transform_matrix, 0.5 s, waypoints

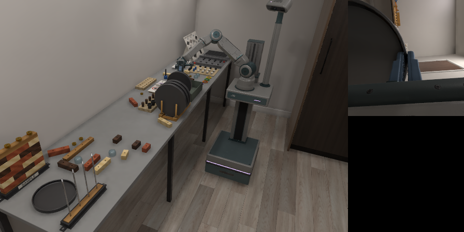R 458 -436 301, 94 34 0, 0 0 100, 5. Base. Camera 2188 283 980, -80 -35 -50, -42 91 3
matrix: -0.345 0.003 0.939 0.458 0.939 0.003 0.345 -0.436 -0.002 1.000 -0.004 0.301; gripper: 0.005
base: 0.000 0.000 0.000

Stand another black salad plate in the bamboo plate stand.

matrix: -0.295 -0.005 0.956 0.463 0.956 0.000 0.295 -0.433 -0.001 1.000 0.004 0.273; gripper: 0.000
